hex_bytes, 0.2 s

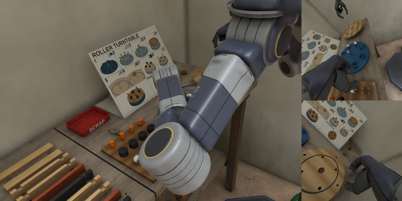R 312 460 1156, 0 100 0, -87 0 50, 40, tips 15 20 124, 24 74 125, 6 74 125, -10 40 66, -21 39 60. L 54 521 708, -1 100 0, -24 0 -97, 21, tips 15 -22 124, 15 -72 125, 7 -44 74, -10 -40 66, -22 -39 59. Base. Camera 1413, -5 53 85, 100 9 0

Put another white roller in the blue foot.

800800800800800800951800800800800800800800800800800800800800800800741A8781180E814A22C74800800800800800800800800800800800800800800800800800800
